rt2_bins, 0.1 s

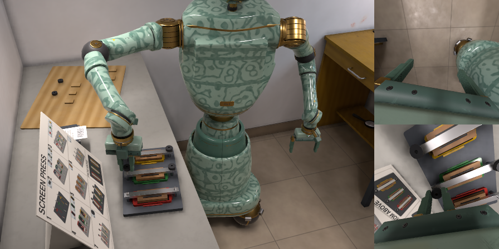R 542 -378 874, 0 -1 -100, 7 100 -1, 24. L 83 406 527, 1 0 -100, 0 -100 0, 110. Base. Camera 1432 -195 1744, -79 2 -61, 2 100 0

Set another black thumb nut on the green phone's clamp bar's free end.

0 127 128 126 130 127 128 214 128 128 128 128 128 128 0 128 128 128
